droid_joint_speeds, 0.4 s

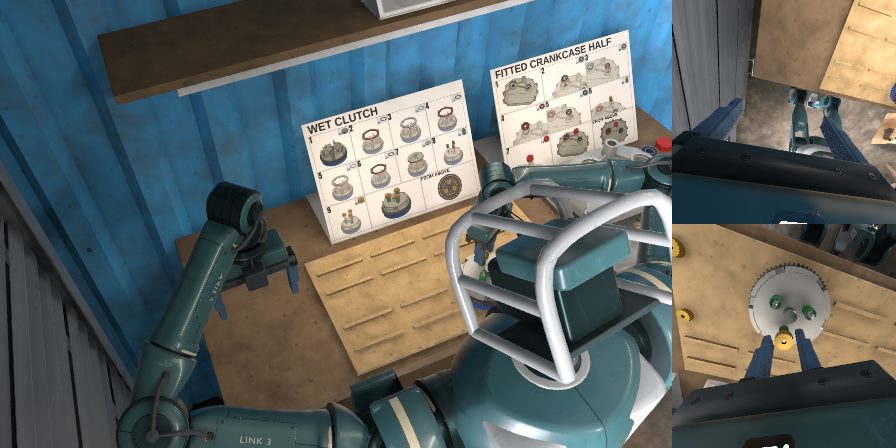R joints 96 48 -96 113 -87 88 35, 420 -186 108, 0 -1 -100, -49 87 -1, 31. L joints 136 68 -97 110 -60 116 -131, 336 319 338, 0 -1 -100, 0 -100 1, 110. Torso joints 383. Base. Camera -271 389 1126, 65 -23 -73, -39 -92 -6

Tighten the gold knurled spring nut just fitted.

[-0.08, 0.01, 0.06, -0.01, -0.03, 0.02, -2.11, 0.71, -0.01, 0.01, -0.01, 0.02, -0.01, -0.02, 0.00, 0.00, 0.010, 0.000, 0.000, 0.000]
